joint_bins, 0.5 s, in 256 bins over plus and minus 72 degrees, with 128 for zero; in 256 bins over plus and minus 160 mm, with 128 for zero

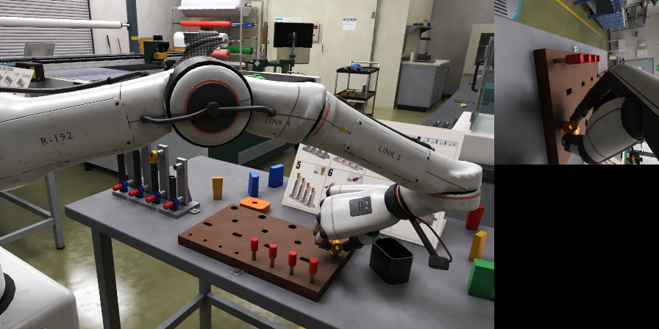R joints 43 70 45 -97 -120 36, 659 -314 29, 56 32 -76, -50 87 0, 7, tips 22 44 176, 22 85 178, 9 62 101, -14 57 90, -30 56 81. Torso joints 575. Base. Camera -54 -539 462, 79 51 -33, 55 -83 2

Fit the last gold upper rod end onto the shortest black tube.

128 127 129 129 127 129 0 128 128 128 128 127 128 128 128 124 128 129 123 127 130 124 128 128 128 128
